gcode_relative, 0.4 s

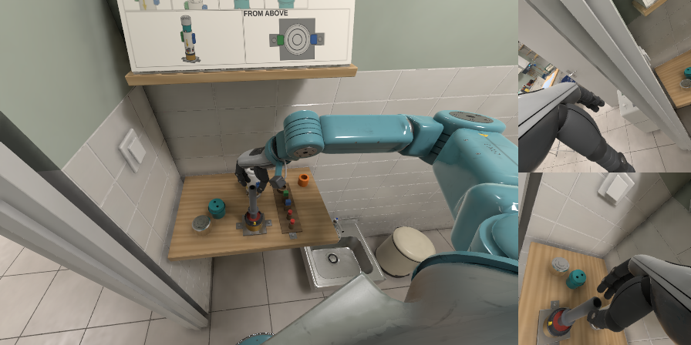R 438 -186 210, 2 1 -100, 89 46 2, 31, tips 15 23 124, 22 70 125, 4 69 125. L 284 293 509, 0 0 -100, -100 0 0, 96, tips 15 12 123, 21 -106 124, 4 -106 125. Base. Head -28 45. Camera 126 -38 605, 62 -33 -71, -47 -88 0

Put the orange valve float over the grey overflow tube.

T1 G91 G1 X29.0 Y-57.6 Z-9.2 A-0.3 B0.6 C-3.8 S66.9
T1 M100 (thumb) 0.0 -11.3 0.3
T1 M100 (index) 0.1 11.8 0.3
T1 M100 (middle) 0.0 11.1 0.3
